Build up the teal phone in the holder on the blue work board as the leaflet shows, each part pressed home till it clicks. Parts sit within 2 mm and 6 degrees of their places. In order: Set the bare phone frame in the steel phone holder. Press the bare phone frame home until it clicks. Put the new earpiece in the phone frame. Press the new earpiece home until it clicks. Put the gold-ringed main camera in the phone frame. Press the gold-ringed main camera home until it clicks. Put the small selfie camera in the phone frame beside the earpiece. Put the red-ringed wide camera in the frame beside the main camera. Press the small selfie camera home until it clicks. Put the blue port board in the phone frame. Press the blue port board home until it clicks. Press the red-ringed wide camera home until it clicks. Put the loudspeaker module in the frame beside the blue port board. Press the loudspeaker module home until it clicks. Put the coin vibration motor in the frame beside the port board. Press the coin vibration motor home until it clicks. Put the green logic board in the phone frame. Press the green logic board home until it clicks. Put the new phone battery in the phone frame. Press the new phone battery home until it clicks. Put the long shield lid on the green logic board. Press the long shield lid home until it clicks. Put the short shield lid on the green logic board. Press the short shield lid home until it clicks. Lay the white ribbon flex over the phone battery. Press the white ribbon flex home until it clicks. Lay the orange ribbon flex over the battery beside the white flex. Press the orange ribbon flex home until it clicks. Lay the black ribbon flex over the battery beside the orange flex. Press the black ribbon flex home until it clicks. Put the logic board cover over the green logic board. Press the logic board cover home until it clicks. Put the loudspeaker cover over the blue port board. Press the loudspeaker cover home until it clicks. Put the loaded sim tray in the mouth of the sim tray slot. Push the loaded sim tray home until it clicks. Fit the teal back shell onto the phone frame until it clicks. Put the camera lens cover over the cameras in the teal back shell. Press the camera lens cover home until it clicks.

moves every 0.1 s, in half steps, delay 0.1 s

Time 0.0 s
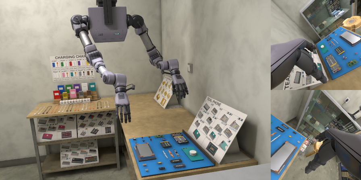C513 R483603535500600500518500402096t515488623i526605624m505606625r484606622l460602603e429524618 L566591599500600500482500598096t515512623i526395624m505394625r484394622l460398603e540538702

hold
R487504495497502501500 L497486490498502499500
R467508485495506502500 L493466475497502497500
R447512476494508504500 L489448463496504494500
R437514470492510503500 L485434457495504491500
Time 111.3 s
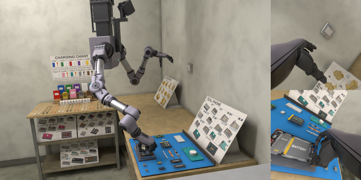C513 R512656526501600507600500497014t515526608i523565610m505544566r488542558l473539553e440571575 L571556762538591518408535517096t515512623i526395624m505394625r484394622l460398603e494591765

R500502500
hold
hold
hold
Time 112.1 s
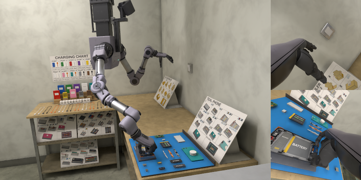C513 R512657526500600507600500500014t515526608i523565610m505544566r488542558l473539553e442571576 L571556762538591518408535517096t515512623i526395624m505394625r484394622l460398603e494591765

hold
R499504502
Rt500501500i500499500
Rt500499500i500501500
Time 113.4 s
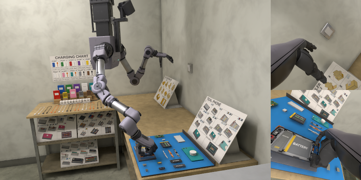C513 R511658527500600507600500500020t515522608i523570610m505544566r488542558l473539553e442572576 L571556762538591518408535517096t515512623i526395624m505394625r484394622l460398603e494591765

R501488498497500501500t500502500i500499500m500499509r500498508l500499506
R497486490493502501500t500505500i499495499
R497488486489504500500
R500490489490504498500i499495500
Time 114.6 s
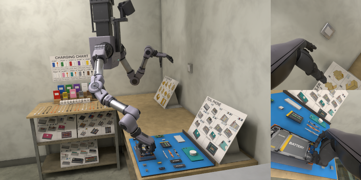C513 R511655524500600500600500498001t515533608i521554610m505543574r489540566l473538559e437571575 L571556762538591518408535517096t515512623i526395624m505394625r484394622l460398603e494591765

Rt500504500i499496500
Rt500504500
R499500502t500504500
R501506509t500505500
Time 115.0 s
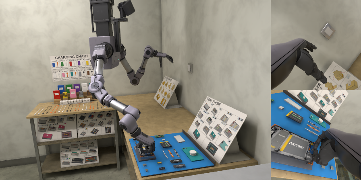C513 R511655524500600500600500498000t515537609i521550610m505543574r489540566l473538559e437571575 L571556762538591518408535517096t515512623i526395624m505394625r484394622l460398603e494591765

R500510515500502500500t500505500
R499512513t500502500
R498514504t501502498i500497498m500500499r500500499l500500499
R500514500t501501498m500500497r500500498l500500498
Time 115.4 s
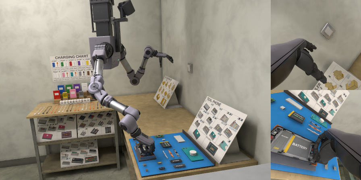C513 R511658526500600500600500497000t515540608i521551610m505543574r489540566l473538559e437572577 L571556762538591518408535517096t515512623i526395624m505394625r484394622l460398603e494591765

R497518503i500498499r500500497
R496522505t500501501m500500498
R493524506
hold
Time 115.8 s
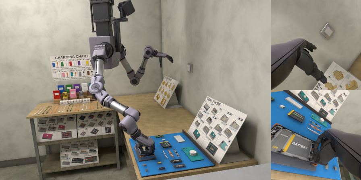C513 R511658526501600500600499497000t516539606i521549608m505544571r489540563l473538557e437573577 L571556761538591518408535517096t515512623i526395624m505394625r484394622l460398603e494591765

hold
R493510506
R493498506
R492486510
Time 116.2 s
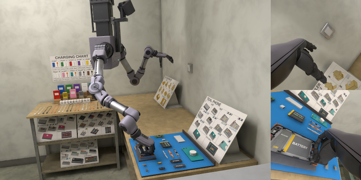C513 R511658526500600500600500497000t515540608i521550609m505544571r489540563l473538557e436573577 L571556761538591518408535517096t515512623i526395624m505394625r484394622l460398603e494591765

R492476514500504500500
R488472523500514500500
R485474537500524500500
R486484540500522500500
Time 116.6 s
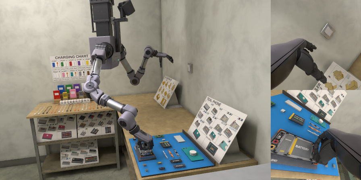C513 R508653531500600500599500488000t515539609i521550610m505544571r489540563l473538557e424570576 L571556761538591518408535517096t515512623i526395624m505394625r484394622l460398603e494591765

R493494523500512500500
hold
hold
R500500500
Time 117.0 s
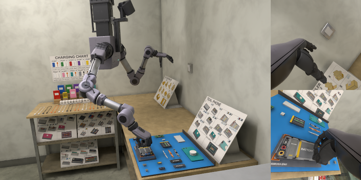C513 R507652534500600500598500482000t515539609i521550610m505544571r489540563l473538557e421569576 L571556762538591518408535517096t515512623i526395624m505394625r484394622l460398603e494591765

hold
R498500504500504500500
R492496519500512500500
R488496534500520500500
R484498545500528500500
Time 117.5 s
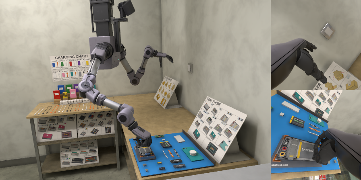C513 R507651537500600500597500476000t515539609i521550610m505544571r489540563l473538557e417570578 L571556761538591518408535517096t515512623i526395624m505394625r484394622l460398603e494591765

R482500551500534500500
R481502553500536500500
R481506553501534498500
R483510547501530498500
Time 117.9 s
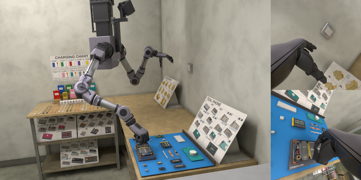C513 R503651547500600500589500454000t515539609i521550610m505544571r489540563l473538557e409574585 L571556762538591518408535517096t515512623i526395624m505394625r484394622l460398603e494591765

R486512540500524500500
R491510527500514500500
R495508513500506500500
R497508503
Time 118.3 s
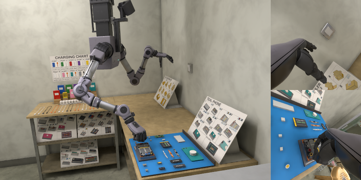C513 R500653555500600500581500441000t515539609i521550610m505544571r489540563l473538557e406578592 L571556762538591518408535517096t515512623i526395624m505394625r484394622l460398603e494591765

hold
hold
R500500500
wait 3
R504506506
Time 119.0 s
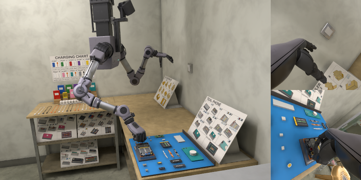C513 R500654555500600500581500441000t515539609i521550610m505544571r489540563l473538557e407578592 L571556762538591518408535517096t515512623i526395624m505394625r484394622l460398603e494591765

R508512512
R508512512
R504512506
R500514500
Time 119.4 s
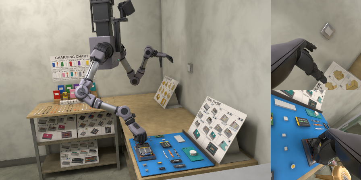C513 R502657557500600500581500441000t515539609i521550610m505544571r489540563l473538557e408581596 L571556762538591518408535517096t515512623i526395624m505394625r484394622l460398603e494591765

R497516501
R494518504
R493522506
hold
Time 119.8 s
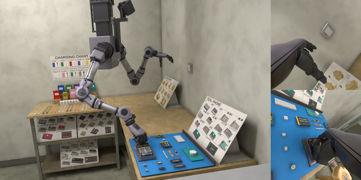C513 R502658557501600500581499441000t515540607i521550608m505544571r489540563l473538557e409582597 L571556761538591518408535517096t515512623i526395624m505394625r484394622l460398603e494591765

hold
hold
R491508505
R491498505
R491486511t500497501i500502501m500500501r500500501
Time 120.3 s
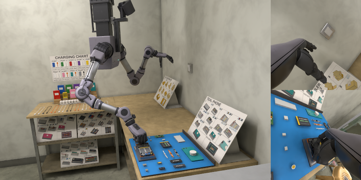C513 R502657557500600500581500441000t515540608i521550609m505544571r489540563l473538557e408582596 L571556761538591518408535517096t515512623i526395624m505394625r484394622l460398603e494591765

R491474516500494500500t500492501i501509500m500500502r500500502l500500501
R491468529500482500500t500489500i501514500m500500503r500500503l500500502
R486474540500472500500
R483484547500466500500
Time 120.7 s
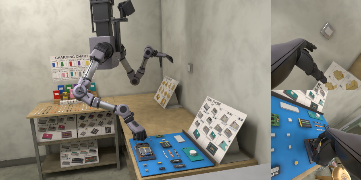C513 R499652562500600500586500448006t515531608i522561609m505543574r489540565l473538559e402577593 L571556761538591518408535517096t515512623i526395624m505394625r484394622l460398603e494591765

R483490547500464500500
R484494545500462500500
R484500545502462501500
R484504545502464501500
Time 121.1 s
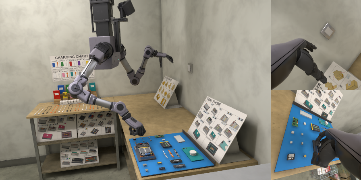C513 R496650572500600499596500473011t515528608i522565610m505544574r489540566l473538559e397572592 L571556762538591518408535517096t515512623i526395624m505394625r484394622l460398603e494591765

R483510547502464501500
R484516545502468501500
R487522538502474501500
R492522525500484500500
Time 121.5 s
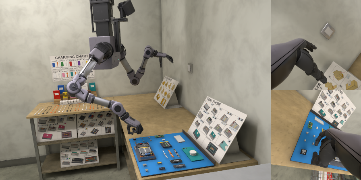C513 R493653582500600500600500497011t515528608i522565610m505544574r489540566l473538559e395572594 L571556762538591518408535517096t515512623i526395624m505394625r484394622l460398603e494591765

R495518513
R498510504
R500506500
hold
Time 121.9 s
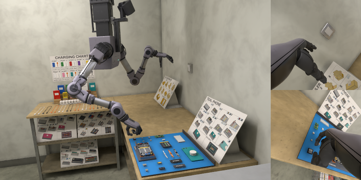C513 R492656584500600499600500502011t515528608i522565610m505544574r489540566l473538559e395575597 L571556762538591518408535517096t515512623i526395624m505394625r484394622l460398603e494591765

hold
hold
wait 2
R499512502
R500524506
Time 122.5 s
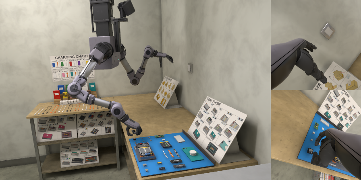C513 R492656584500600499600500502011t515528608i522565610m505544574r489540566l473538559e395575598 L571556762538591518408535517096t515512623i526395624m505394625r484394622l460398603e494591765

R501528507503500499500
R500522504
R500516500500500500500
R500510500
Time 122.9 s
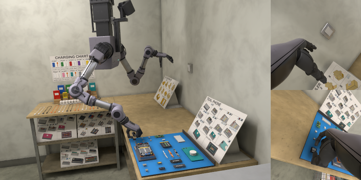C513 R492662585500600500600500502011t515528608i522565610m505544574r489540566l473538559e397579601 L571556762538591518408535517096t515512623i526395624m505394625r484394622l460398603e494591765

hold
hold
Rt500503500i500498500
Rt500506500i499495500
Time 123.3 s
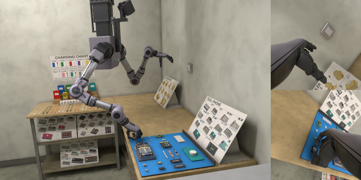C513 R492663585500600500600500502010t515529608i522564610m505544574r489540566l473538559e397579602 L571556762538591518408535517096t515512623i526395624m505394625r484394622l460398603e494591765

hold
Ri499495500
Rt500498500i500499500
Rt501500498i500497498m500500498r500500498l500500499
R498500499i500498498m500500497r500500497l500500498
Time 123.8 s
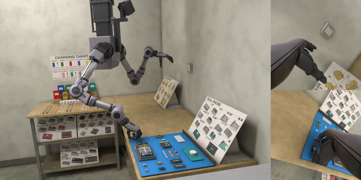C513 R492662585500600500600500502005t515532609i522560610m505544574r489540566l473538559e397579602 L571556762538591518408535517096t515512623i526395624m505394625r484394622l460398603e494591765

R500492500t501502499i500497499m500500497r500500497l500500497
R502484496t500503500m500500497r500501497
R503474486m500500497l500501498
R507468473
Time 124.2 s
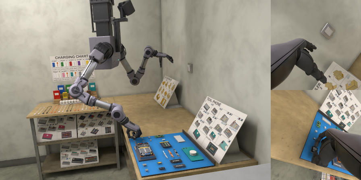C513 R492660585500600500600500502005t515531608i522559610m505544570r489541562l473538556e396577599 L571556762538591518408535517096t515512623i526395624m505394625r484394622l460398603e494591765

R510466454r500500499
R514468439
R518472423
R522476409
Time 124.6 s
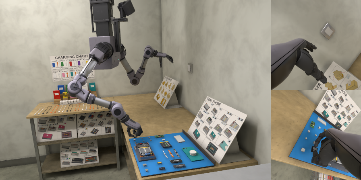C513 R494653574500600500600500502005t515531609i522559610m505544569r489541561l473539555e400567585 L571556762538591518408535517096t515512623i526395624m505394625r484394622l460398603e494591765

R523482399
R524488398
R524494398
R524500398
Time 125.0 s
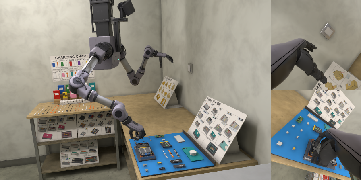C513 R499650553500600500600500502005t515531609i522559610m505544569r489541561l473539555e410560573 L571556762538591518408535517096t515512623i526395624m505394625r484394622l460398603e494591765

R523504399
R522508408
R517514425
R514518445
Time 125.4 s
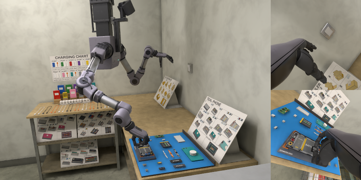C513 R504651532500600501600500502005t515531609i522559610m505544569r489541561l473539555e424565572 L571556761538591518408535517096t515512623i526395624m505394625r484394622l460398603e494591764

R507518466
R505514483
R501510492
R501506498
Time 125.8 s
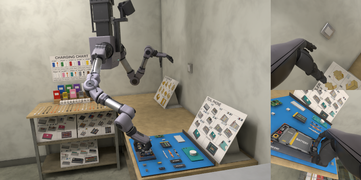C513 R505654525500600501600500502005t515531609i522559610m505544569r489541561l473539555e431568573 L571556762538591518408535517096t515512623i526395624m505394625r484394622l460398603e494591765

hold
hold
hold
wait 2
R499506497500502500500
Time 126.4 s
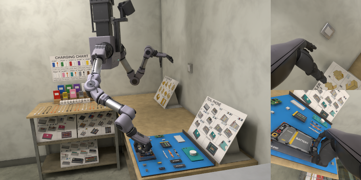C513 R505655525500600500600500502005t515531609i522559610m505544569r489541561l473539555e431568573 L571556762538591518408535517096t515512623i526395624m505394625r484394622l460398603e494591765

R499512497500504500500
R500512500
R499508502
R500506500
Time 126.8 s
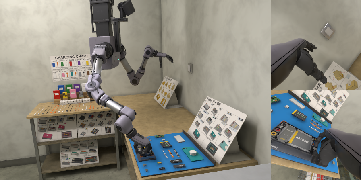C513 R505657525500600500600500500005t515531609i522559610m505544569r489541561l473539555e432570574 L571556762538591518408535517096t515512623i526395624m505394625r484394622l460398603e494591765

R500504500i500498499
R500502500t500501500i500499500
Rt500499500i500501500
hold
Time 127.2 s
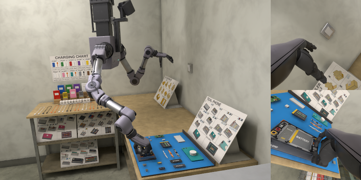C513 R505657525500600500600500500005t515531609i522559610m505544569r489541561l473539555e432570574 L571556762538591518408535517096t515512623i526395624m505394625r484394622l460398603e494591765

Rt500498500i500501500
Ri500502500
Rt500495501i500504500
Rt500494501
Rt500494501
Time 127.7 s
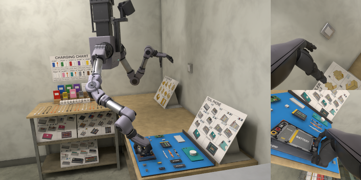C513 R505658525500600500600500500010t515528609i522563610m505544569r489541561l473539555e432570574 L571556762538591518408535517096t515512623i526395624m505394625r484394622l460398603e494591765

Rt500499500i500502500m500500502r500500502l500499502
Rt500502500m500500504r500499504l500499503
R500494500m500500504
R500488500t500503500i500498500m500500504r500500504l500500502
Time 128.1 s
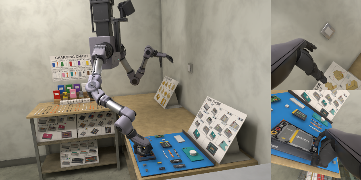C513 R505658525500600500600500500013t515526609i523565610m505543572r489540563l473538558e432570574 L571556762538591518408535517096t515512623i526395624m505394625r484394622l460398603e494591765

R499486493500502500500t500505500i499495500m500500502r500500502
R498488488500504500500i499495500l500500501
R500492489500504500500t500503499i499495499
Rt500502499i499495499
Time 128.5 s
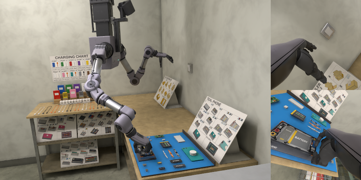C513 R505655524500600500600500498006t515531609i522560610m505543574r489540566l473538559e431568573 L571556762538591518408535517096t515512623i526395624m505394625r484394622l460398603e494591765

R499500497t500502500i499495500
Rt500503500i499496500
Rt500504500i499495500
Rt500504500i499495500
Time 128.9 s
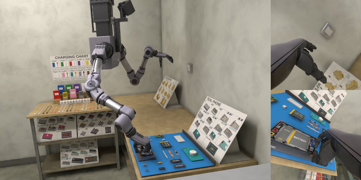C513 R504655523500600500600500498000t515534609i522554609m505543574r489540566l473538559e431568573 L571556762538591518408535517096t515512623i526395624m505394625r484394622l460398603e494591765

Rt500504500
R502500501t500504500
R501504507t500504500
R500510515t500505500
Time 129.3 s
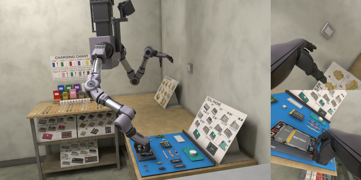C513 R505655523500600500600500498000t515538609i521550610m505543574r489540566l473538559e431568573 L571556762538591518408535517096t515512623i526395624m505394625r484394622l460398603e494591765

R498514514t501501499i500498499
R500514506t501502498i500497498m500500498r500500498l500500499
R499514502m500500497r500500497l500500498
R498514504t500502499i500498499m500500497l500500498
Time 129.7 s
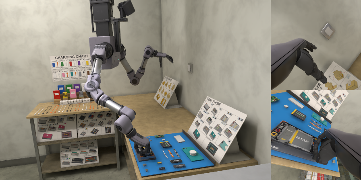C513 R505657525500600500600500498000t516540608i521550609m505543573r489540565l473538559e431570575 L571556762538591518408535517096t515512623i526395624m505394625r484394622l460398603e494591765

R496518505t500501500
R493522506
R493522506
hold
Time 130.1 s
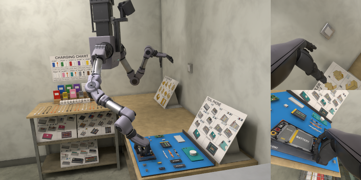C513 R505658525500600500600500498000t515539606i521549608m505543571r489540563l473538557e432570575 L571556761538591518408535517096t515512623i526395624m505394625r484394622l460398603e494591765

hold
R493508506
R493498506i500500501
R493486512t500500501i500502501m500500501r500500501
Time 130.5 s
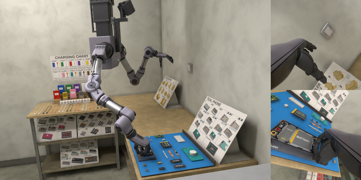C513 R504658526500600500600500498000t515539608i521550609m505543571r489540563l473538557e431570575 L571556761538591518408535517096t515512623i526395624m505394625r484394622l460398603e494591765

R492474520t501496501i501507501m500500502r500500502l500500502
R489472537t501494500i501509500m500500503r500500503
R486476555500502500500i501508500l500500502
R482482577t500497500
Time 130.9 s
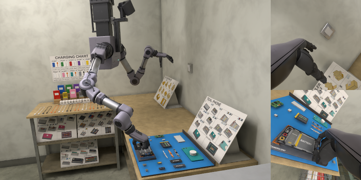C513 R502652533500600500600500497002t516534608i522558609m505543574r489540566l473538559e420564573 L571556761538591518408535517096t515512623i526395624m505394625r484394622l460398603e494591765

R479488589
R478494597501502498500
R477500605
R477508601502502501500
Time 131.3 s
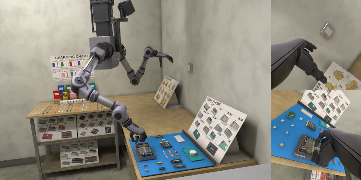C513 R498651554500600499600500496004t516533608i522560609m505543574r489540566l473538560e406562576 L571556762538591518408535517096t515512623i526395624m505394625r484394622l460398603e494591765

R479514589502502501500
R484518571500502500500
R487522553
R494522532
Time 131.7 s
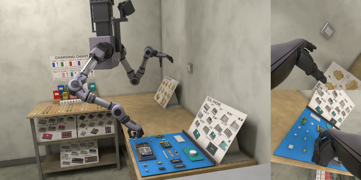C513 R494654570500600499600500494004t516533608i522560609m505543574r489540566l473538560e399569587 L571556762538591518408535517096t515512623i526395624m505394625r484394622l460398603e494591765

R496518516
R498512506
hold
R501502498
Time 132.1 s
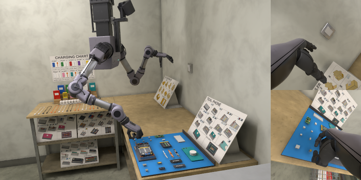C513 R493657572500600500600500495004t516533608i522560609m505543574r489540566l473538560e399572590 L571556762538591518408535517096t515512623i526395624m505394625r484394622l460398603e494591765

hold
hold
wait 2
R500512504
R501524507
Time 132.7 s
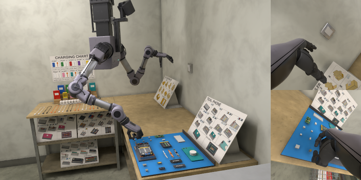C513 R494657572500600500600500495004t516533608i522560609m505543574r489540566l473538560e399573591 L571556762538591518408535517096t515512623i526395624m505394625r484394622l460398603e494591765

R501526507
R501522503
R500516500501502498500
R500510500
